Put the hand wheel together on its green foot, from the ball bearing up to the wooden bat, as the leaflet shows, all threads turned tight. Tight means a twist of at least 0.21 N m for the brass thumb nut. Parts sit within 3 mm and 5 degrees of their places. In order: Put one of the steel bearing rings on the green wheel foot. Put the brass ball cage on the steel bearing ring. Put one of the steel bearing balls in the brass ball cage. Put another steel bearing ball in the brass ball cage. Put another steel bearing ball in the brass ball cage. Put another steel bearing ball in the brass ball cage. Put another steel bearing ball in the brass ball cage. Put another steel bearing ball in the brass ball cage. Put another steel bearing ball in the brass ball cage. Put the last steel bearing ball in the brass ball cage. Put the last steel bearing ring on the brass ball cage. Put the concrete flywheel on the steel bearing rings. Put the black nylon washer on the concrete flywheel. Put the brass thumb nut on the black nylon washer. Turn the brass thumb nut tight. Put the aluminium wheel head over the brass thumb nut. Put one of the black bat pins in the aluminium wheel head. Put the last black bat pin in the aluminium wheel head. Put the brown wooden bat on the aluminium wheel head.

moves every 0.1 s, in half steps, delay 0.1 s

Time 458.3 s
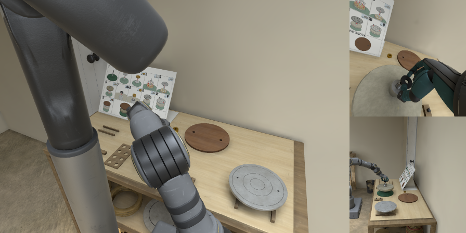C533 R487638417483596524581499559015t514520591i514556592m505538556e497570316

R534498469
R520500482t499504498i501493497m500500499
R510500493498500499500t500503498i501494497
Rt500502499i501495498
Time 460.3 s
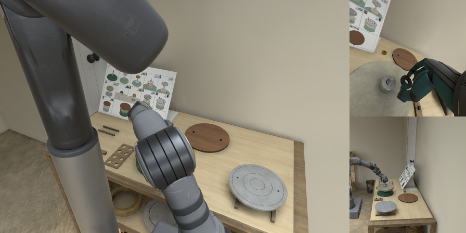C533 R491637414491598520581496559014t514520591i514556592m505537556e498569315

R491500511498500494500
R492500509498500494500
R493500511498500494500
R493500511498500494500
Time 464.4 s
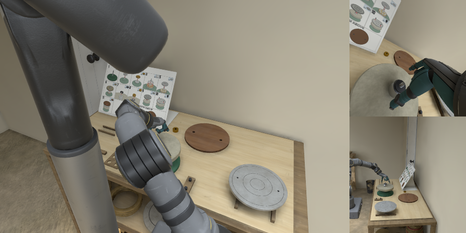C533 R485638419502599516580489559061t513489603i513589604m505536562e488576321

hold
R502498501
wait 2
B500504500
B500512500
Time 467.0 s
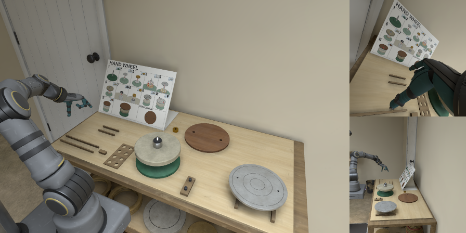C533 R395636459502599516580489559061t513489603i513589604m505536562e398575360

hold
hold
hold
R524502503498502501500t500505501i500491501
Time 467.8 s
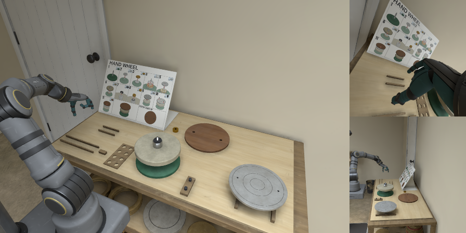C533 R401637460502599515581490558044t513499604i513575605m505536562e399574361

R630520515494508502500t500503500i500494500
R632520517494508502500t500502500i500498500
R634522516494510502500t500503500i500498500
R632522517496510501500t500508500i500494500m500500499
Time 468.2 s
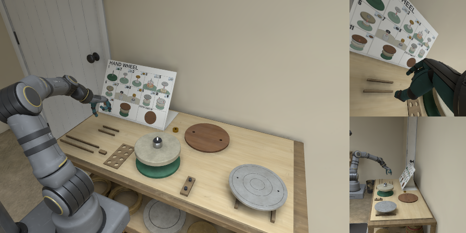C533 R423641462502599512584492554032t513508604i513569605m505536562e405573365

R634522516496510501500t500500501i500499500m500500501
R632524517494510502500t500499500i500502500
R633524519494508502500m500500501
R632526521494508502500
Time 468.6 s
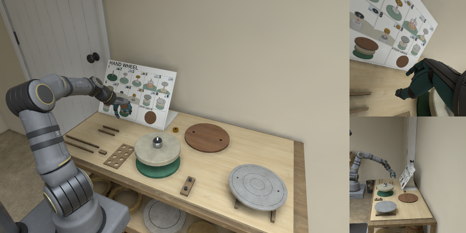C533 R446645465501600508587495549029t513510605i513567605m505536563e410574373

R632526521496508501500
R632528521496510501500
R632528521496510501500
R630528522496510501500
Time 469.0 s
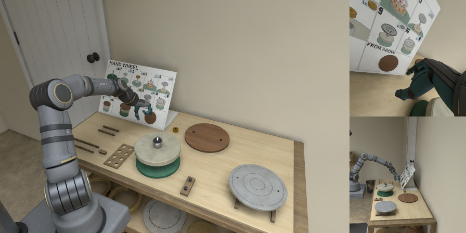C533 R469650468501600505590497544030t513510604i513569605m505536563e417579384

R627528520496508501500
R618526519496508501500
R605522516496508501500
R581516513
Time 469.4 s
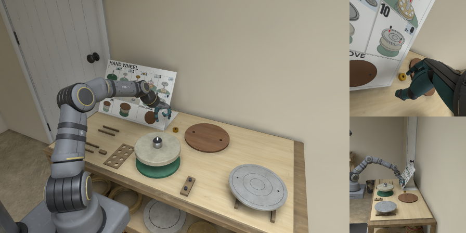C533 R491655472500600501592500539030t513510604i513569605m505536563e429586394

R559512509499504498500
R535506504
hold
R504500501500500500500
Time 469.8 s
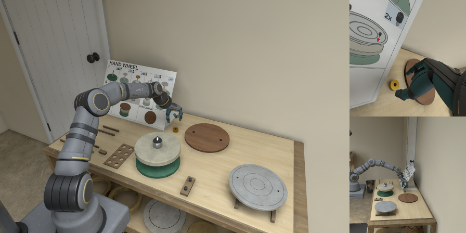C533 R503658474500600500593500536030t513510604i513569605m505536563e437593398

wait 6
R500498500
hold
hold
R501516498
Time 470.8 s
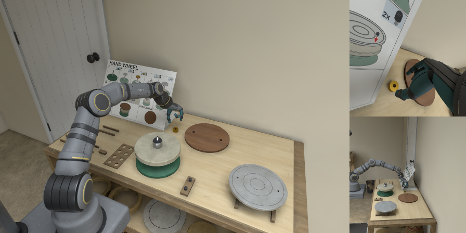C533 R503658474500600500593500536030t513510604i513569605m505536563e437593398

R501536498
R501556498
R499560498
R499554498
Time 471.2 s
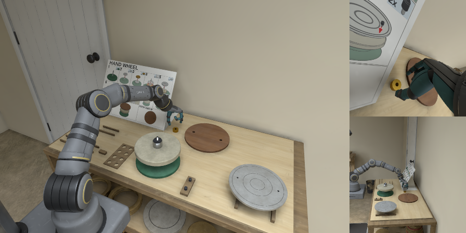C533 R503663474500600500593500536030t513510604i513569605m505536563e437594399

R500538500
R502522499
hold
hold
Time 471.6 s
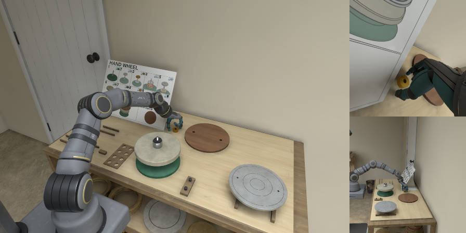C533 R503670474500600500593500536030t513510604i513569605m505536563e437597401

hold
Rt500504500i500497500
Rt500506500i500495500
Ri500495500
Rt500504500i500495500
Rt500504500i500495500
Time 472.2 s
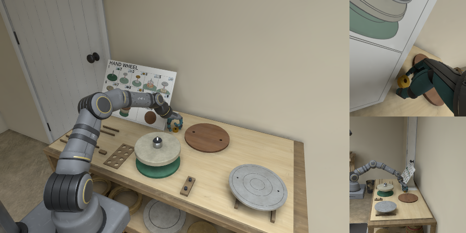C533 R503671473500600500593500536024t513514605i513565605m505536563e437597401

Rt500504500i500495500
Rt500504500i500495500
Rt500504500i500495500
Rt500504500i500495500
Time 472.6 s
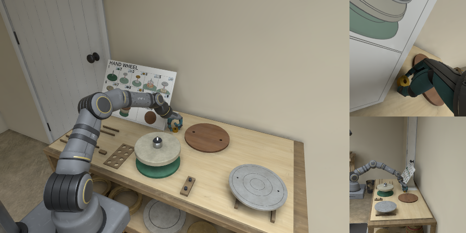C533 R503671473500600500593500536016t513519605i513559606m505536563e437597401

Rt500501500i500498500
Rt500505499i501494499m500500499
Rt500509498i501490498m500500497
Rt501511497i502489497
Rm500500497
Rt501512497i502488496m500500497
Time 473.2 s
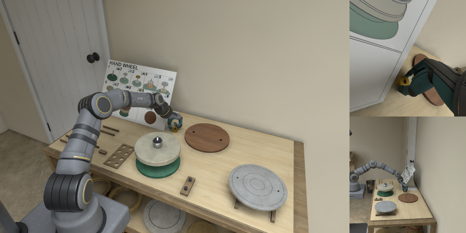C533 R503671473500600500593500536013t513521604i513557606m505536560e437597401

Ri501488497
Rm500500497
hold
R500496500
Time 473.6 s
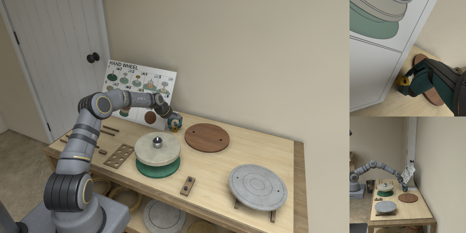C533 R503671473500600500593500536013t513521604i513557605m505536557e437597401

R500486500m500500498
R501470496
R495452476
R490438453m500501498
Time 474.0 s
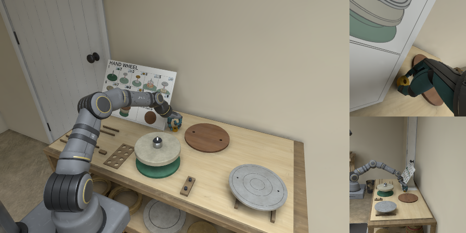C533 R503669473500600500593500536013t513521604i513557605m505536555e437597401

R483428428
R477424411
R475420401
R473420395
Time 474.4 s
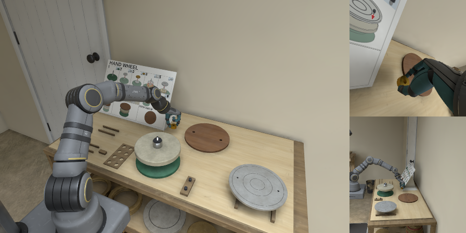C533 R501657463500600500593499536014t513521604i513557605m505537553e432584392

R472422393
R472426392
R471434390
R470444388
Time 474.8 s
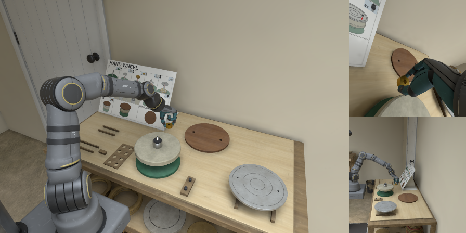C533 R496643445501600501593499536014t513521604i513557605m505537553e428570373

R472462392
R475474403
R481482424
R487484443e551516414
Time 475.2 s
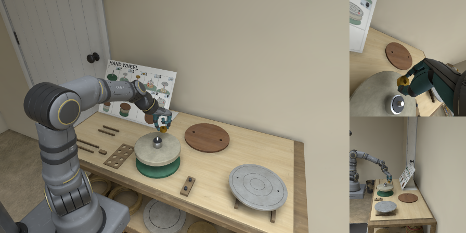C533 R490636426500600501593500536014t513521604i513557605m505537553e439564344

R492490467
hold
hold
hold
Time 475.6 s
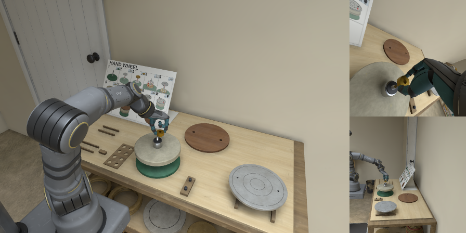C533 R488634418500600500593500536014t513521604i513557605m505537553e446567333

hold
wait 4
R500502500
R496504501
R492506500
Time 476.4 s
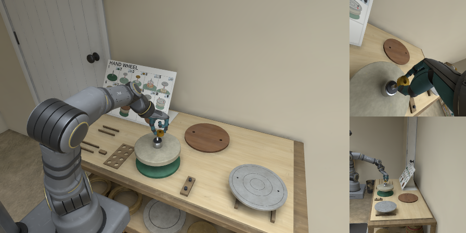C533 R488634418500600500593500536014t513521604i513557605m505537553e446566333

R488506502
R488506502
R490508501
R494510502
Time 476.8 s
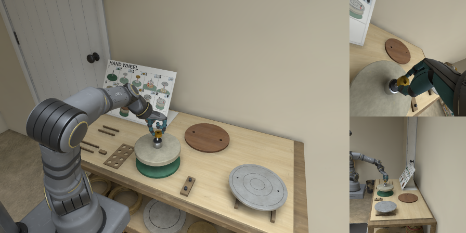C533 R486635419500600500593500536014t513521604i513557605m505537553e446566333

R498512501
R501512502
R502512501
R502514499t502512498
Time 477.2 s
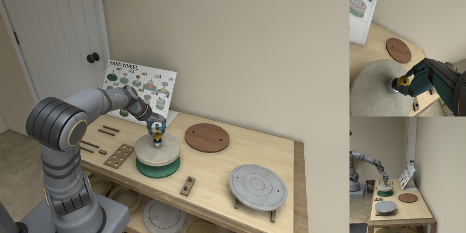C533 R485637419500600500593500536014t513521604i513557605m505537553e445566334

R502514499
R500512500
R501510502
hold
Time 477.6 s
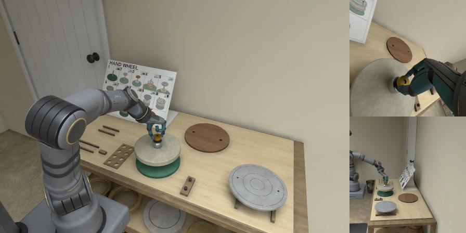C533 R485639419500600500593500536014t514520605i513557605m505537553e444566335

R502498501
hold
hold
hold
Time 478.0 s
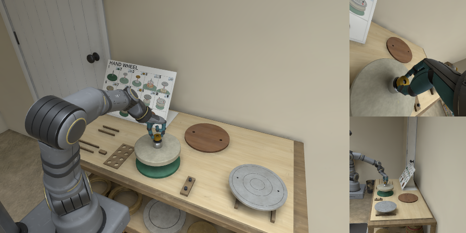C533 R485639419500600500593500536014t514520605i513556605m505537553e444566335

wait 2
R500500500499516498500t502517495i502485495
R500500500499532498500t502518495i502484495
R500500500500556500500
R502500499500574500500
R502500499500592500500
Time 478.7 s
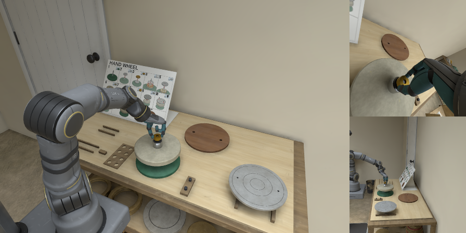C533 R485639419500600500598500520013t514521605i513556605m505537553e441565340

R501500498499604498500
R501500498499610498500
R499500498499610498500
R499500498500610500500e458544619
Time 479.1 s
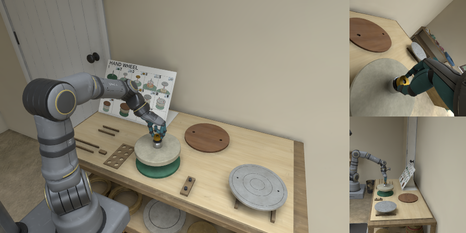C533 R485639418500600500592500462014t514521605i513556605m505537553e430565359

R499500498500608500500
R499500498500598500500
R499500498500582500500
R499500498500554500500t500518495
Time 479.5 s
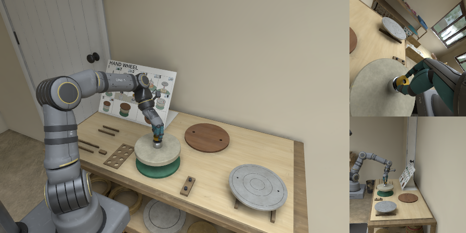C533 R485639418501600500549499413013t514521605i513556605m505537553e425573378

hold
hold
hold
R499500498t500517495i502487496
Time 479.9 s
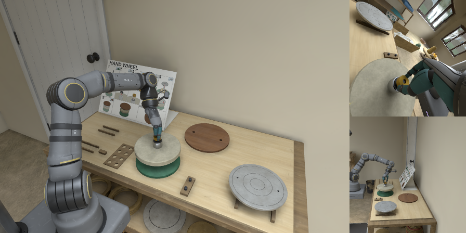C533 R485639418501600500527499404013t514521605i513556605m505537553e427577383

Rt499513497i502491498m500499503
Rt498499501i501504501m499498517
Rt498483502i500522502m498513542
Rt499475500i501525500m498540547
R502500499t500474497i502521498m499554532
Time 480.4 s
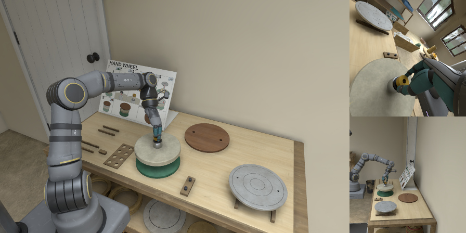C533 R485639418500600499527499404021t513516606i514564607m505535573e427577383

Rt500483496i504514497
Rm500528502
Ri502505499m500509499
Rm500502500
